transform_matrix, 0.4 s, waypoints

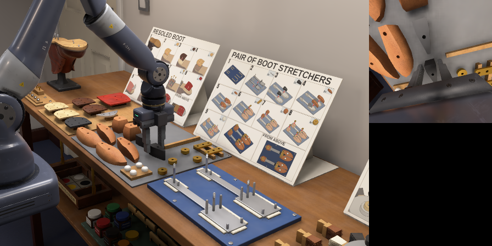R 467 -65 25, 0 0 -100, 100 -2 0, 38. Base. Camera -248 -1079 577, 59 72 -36, 78 -63 2
matrix: 0.022 1.000 0.000 0.467 1.000 -0.022 -0.001 -0.065 -0.001 0.000 -1.000 0.025; gripper: 0.038
base: 0.000 0.000 0.000

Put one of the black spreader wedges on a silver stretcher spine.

matrix: 0.022 1.000 0.001 0.467 1.000 -0.022 -0.001 -0.065 -0.001 0.001 -1.000 0.025; gripper: 0.001
